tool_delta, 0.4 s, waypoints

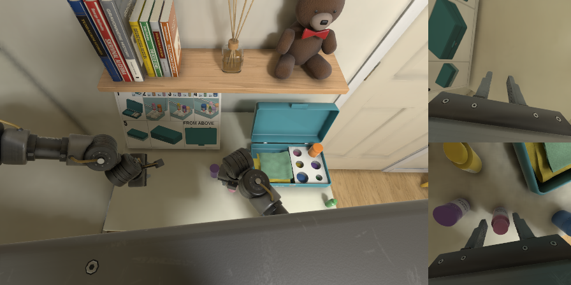R 72 767 248, 0 100 0, 96 0 -28, 56. L -259 733 295, 0 93 37, 3 37 -93, 32. Base. Head -6 60. Camera 1619, 0 87 50, 100 0 0

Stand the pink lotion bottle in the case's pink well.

R500500500500500500474 L500500500 B500500500
